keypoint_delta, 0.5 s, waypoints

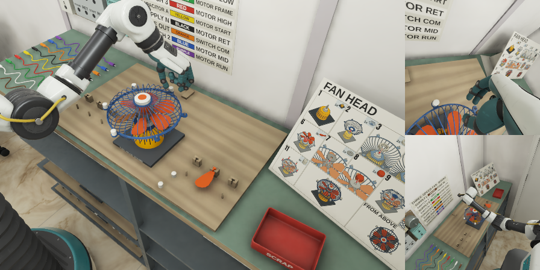R -72 525 693, -10 100 1, 99 10 2, 25, tips 15 26 124, 24 67 125, 6 67 125, -10 40 66, -21 39 60. Base. Camera 731, 1 72 69, 100 -1 0

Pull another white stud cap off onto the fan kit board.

R475525556529506515515498485t500499500i500500500m500501500r500500499l500500499 B500501500
